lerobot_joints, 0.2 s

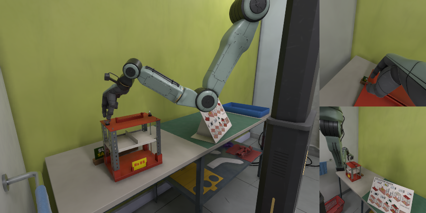R joints -52 20 102 -24 -87 56, 515 450 309, 5 27 -96, 99 -10 3, 10, tips 19 36 149, 21 77 150, 8 53 88, -14 49 80. Torso joints 830. Base. Camera -204 792 528, 70 -67 -24, -70 -72 -2
{"j1.pos": -51.9, "j2.pos": 19.8, "j3.pos": 101.8, "j4.pos": -24.2, "j5.pos": -87.2, "j6.pos": 56.5, "grip.pos": 9, "thumb_x.pos": 19.2, "thumb_y.pos": 35.8, "thumb_z.pos": 149.0, "index_x.pos": 21.0, "index_y.pos": 76.8, "index_z.pos": 150.2, "middle_x.pos": 8.0, "middle_y.pos": 53.4, "middle_z.pos": 88.3, "ring_x.pos": -13.5, "ring_y.pos": 48.5, "ring_z.pos": 79.9, "t1.pos": 830.2, "forward.pos": 0.0, "left.pos": 0.0, "turn_left.pos": 0.0}

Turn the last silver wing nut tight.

{"j1.pos": -48.2, "j2.pos": 19.8, "j3.pos": 102.7, "j4.pos": -14.2, "j5.pos": -84.4, "j6.pos": 37.1, "grip.pos": 9, "thumb_x.pos": 19.4, "thumb_y.pos": 35.9, "thumb_z.pos": 149.0, "index_x.pos": 20.9, "index_y.pos": 76.8, "index_z.pos": 150.2, "middle_x.pos": 8.0, "middle_y.pos": 52.4, "middle_z.pos": 89.7, "ring_x.pos": -13.5, "ring_y.pos": 48.5, "ring_z.pos": 80.0, "t1.pos": 830.2, "forward.pos": 0.0, "left.pos": 0.0, "turn_left.pos": 0.0}
